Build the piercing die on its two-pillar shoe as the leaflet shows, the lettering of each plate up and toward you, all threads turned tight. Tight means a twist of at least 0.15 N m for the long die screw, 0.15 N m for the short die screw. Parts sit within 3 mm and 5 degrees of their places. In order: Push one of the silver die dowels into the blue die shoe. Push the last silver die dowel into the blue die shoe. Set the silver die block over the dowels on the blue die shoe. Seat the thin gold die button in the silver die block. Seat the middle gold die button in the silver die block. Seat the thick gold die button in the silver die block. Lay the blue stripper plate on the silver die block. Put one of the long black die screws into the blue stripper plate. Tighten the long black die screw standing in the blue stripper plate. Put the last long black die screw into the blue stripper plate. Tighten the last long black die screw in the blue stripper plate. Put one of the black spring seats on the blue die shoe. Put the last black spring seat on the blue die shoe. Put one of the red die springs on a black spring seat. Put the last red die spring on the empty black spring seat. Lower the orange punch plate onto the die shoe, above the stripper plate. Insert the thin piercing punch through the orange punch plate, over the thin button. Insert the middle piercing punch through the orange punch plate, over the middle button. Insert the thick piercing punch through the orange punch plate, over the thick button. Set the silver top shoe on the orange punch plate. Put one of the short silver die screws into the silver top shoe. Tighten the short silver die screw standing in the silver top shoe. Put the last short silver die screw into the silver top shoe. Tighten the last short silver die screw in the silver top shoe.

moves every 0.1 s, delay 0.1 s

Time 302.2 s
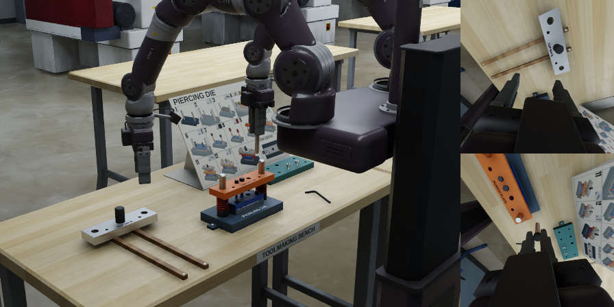C519 R515629669500600500441499581016e549514656 L443639608500600500476500597070e481525590

R486502452500489500500
R489513462499492500500
R493522474499494500500
R497521487
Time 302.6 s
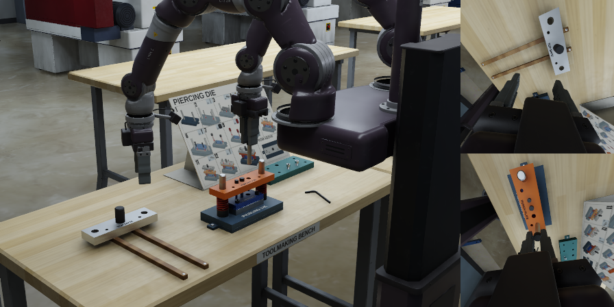C519 R509632651501600501430500572016e544514644 L443639608500600500476500597070e481525589

R500515496
R502508499
R502504499
hold
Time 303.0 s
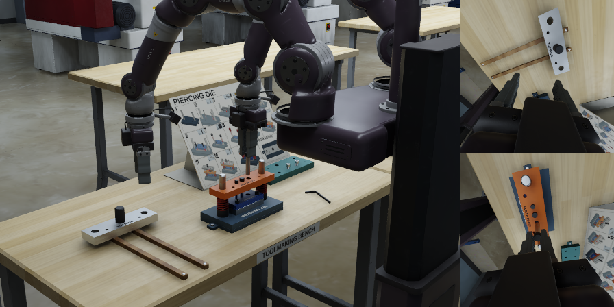C519 R508638649500600500429500571016e540519643 L443639609500600500476500597070e481525589

R501500500
hold
hold
hold
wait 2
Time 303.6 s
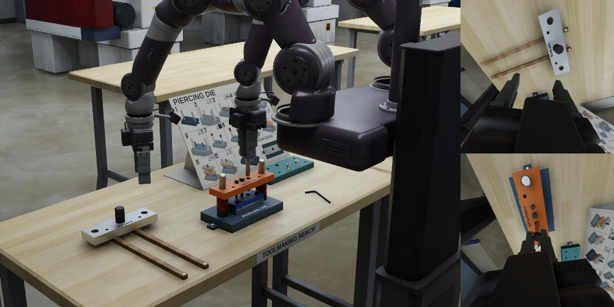C519 R508639649500600500429500571016e540520643 L443639608500600500476500597070e481525589

R502499500
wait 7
R502501500499499500500
R503502500
R502503500500499500500
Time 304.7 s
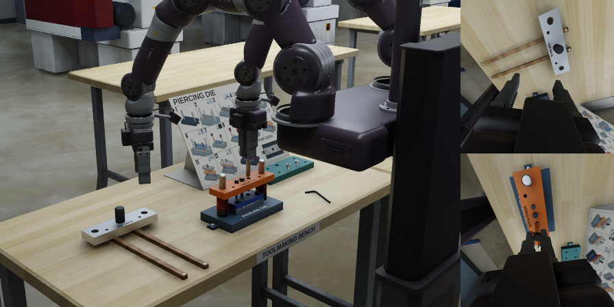C519 R509639649501600500429501570016e540520643 L443639608500600500476500597070e481525589

R502502500
R502502500
R502502500
R501503500
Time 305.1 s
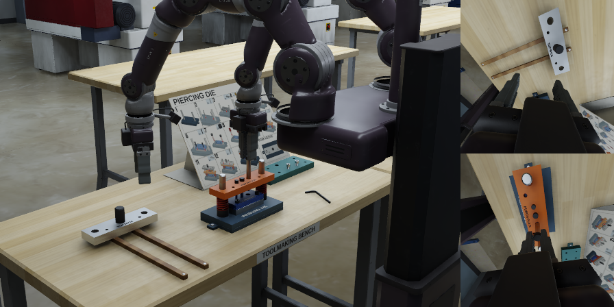C519 R509641649501600500428501569016e539521643 L443639608500600500476500597070e481525589

R501503500
hold
R502500500500500500500
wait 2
R501505500
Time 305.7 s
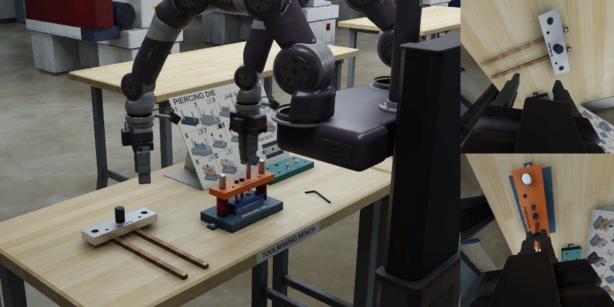C519 R509642649501600500428501569016e538522644 L443639608500600500476500597070e481525589

R501512500
R502517500
R501518500
R502517500
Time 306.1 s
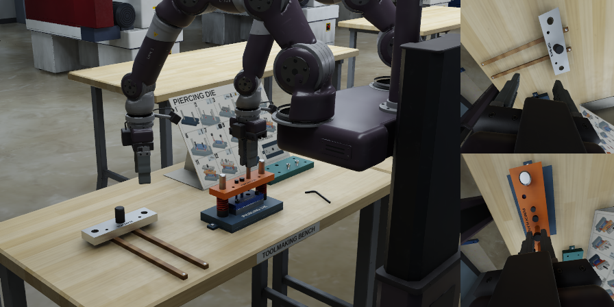C519 R509647649501600500428501569016e536526644 L443639608500600500476500597070e481525589

R502515500
R502511500
R501508500
R501504500
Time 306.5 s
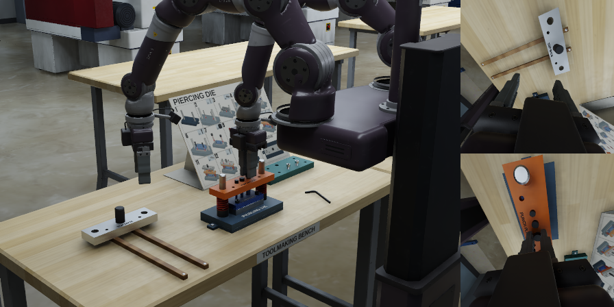C519 R509654649501600500428501569016e534532645 L443639608500600500476500597070e481525589

hold
hold
R502501500500500500510 L497502502500498500500
R502499500500500500508 L492507505500496500508
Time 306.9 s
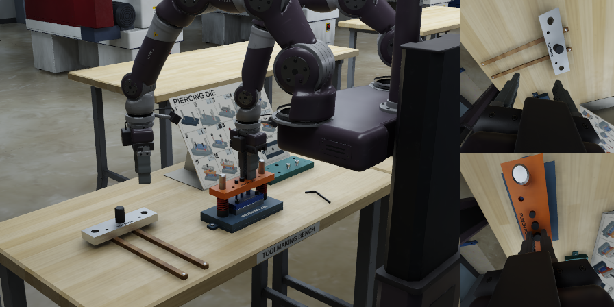C519 R509655649501600500428501569016e534533645 L443639608500600500476500597070e481525589

R501492500 L486518508500490500500
R501482502500502500500 L480529511500483500500
R506472510500506500500 L476538512500477500500
R512467520500511500500 L475542513500474501500
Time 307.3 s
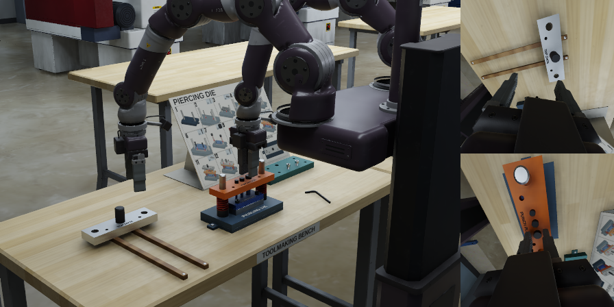C519 R509651650501600500429501570024e535530644 L437646612501600500462500592078e476535592

R518471532500516500500 L478541513500476501500
R524479542500521500500 L482537511501481501500
R527487548500525500500 L489527506501488502500
R527492549500527500500 L496516502
